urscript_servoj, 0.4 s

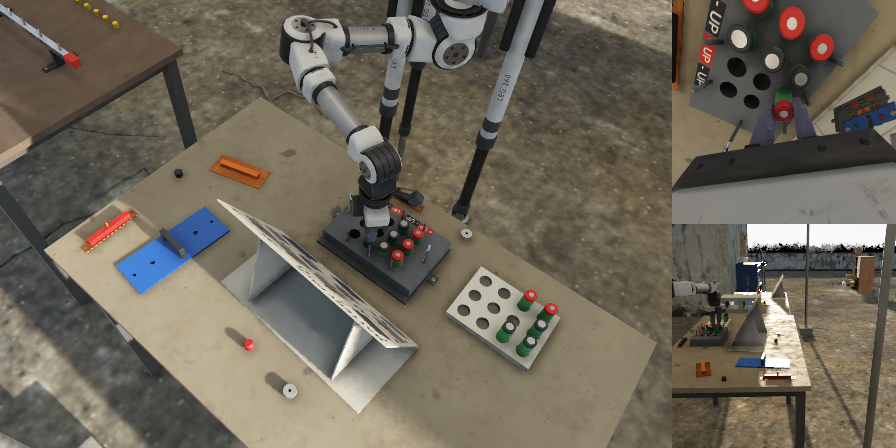R joints 57 98 -93 114 -84 84 -63, 690 -1 891, 0 0 -100, 87 50 0, 25. Torso joints 623. Base. Camera 1340 180 1839, -54 -22 -81, -42 91 3
servoj([0.9937, 1.7019, -1.6272, 1.9907, -1.4721, 1.4693, -1.1082])
rq_move(198)
set_torso([0.623])
set_base([0.000, 0.000, 0.0000])

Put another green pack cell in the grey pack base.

servoj([0.9916, 1.6896, -1.6460, 1.9908, -1.4906, 1.4569, -1.1062])
rq_move(255)
set_base([0.000, 0.000, 0.0003])
